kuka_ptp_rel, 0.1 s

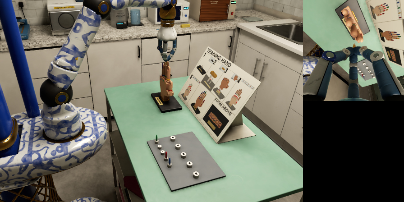R joints -20 29 1 71 -1 80 81, 547 180 258, 0 0 -100, 50 -87 0, 0, tips 0 -7 146, 7 4 147, -6 3 147. Torso joints 540. Base. Camera 133 -892 715, 26 82 -52, 95 -30 1

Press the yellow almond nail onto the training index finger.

PTP_REL {A1 -0.04, A2 0.46, A3 -0.06, A4 -0.25, A5 0.02, A6 -0.19, A7 0.23}
GRIP(0.3)
